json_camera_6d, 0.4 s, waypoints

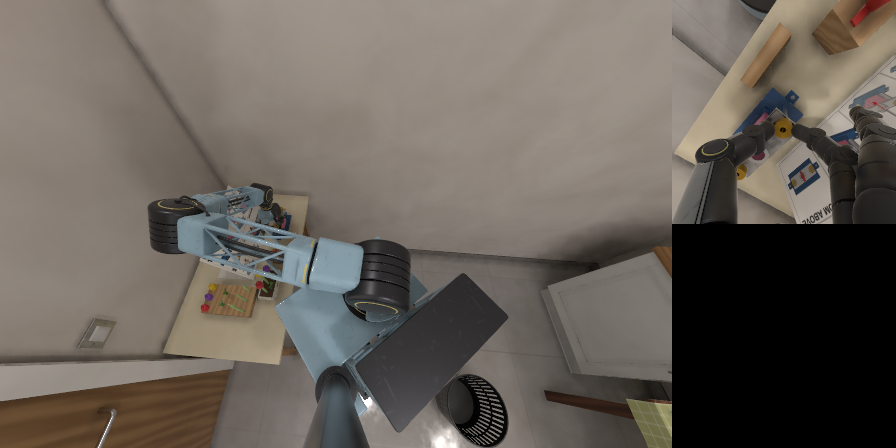R -332 4 1231, 0 51 86, -83 48 -28, 21, tips 0 -24 176, 30 94 177, 0 20 177, -30 95 177. Base. Camera 1178, 0 -50 -86
{"arm": {"position": [-0.332, 0.004, 1.231], "rotation": [0.560, 0.715, -0.419, -0.829, 0.483, -0.283], "gripper": 0.021, "thumb": [0.000, -0.024, 0.176], "index": [0.030, 0.094, 0.177], "middle": [0.000, 0.020, 0.177], "ring": [-0.030, 0.095, 0.177]}, "base": [0.000, 0.000, 0.000]}

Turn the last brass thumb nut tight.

{"arm": {"position": [-0.332, 0.004, 1.231], "rotation": [-0.070, 0.860, -0.505, -0.998, -0.060, 0.035], "gripper": 0.006, "thumb": [0.000, -0.018, 0.174], "index": [0.030, 0.094, 0.177], "middle": [0.000, 0.011, 0.174], "ring": [-0.030, 0.094, 0.177]}, "base": [0.000, 0.000, 0.000]}
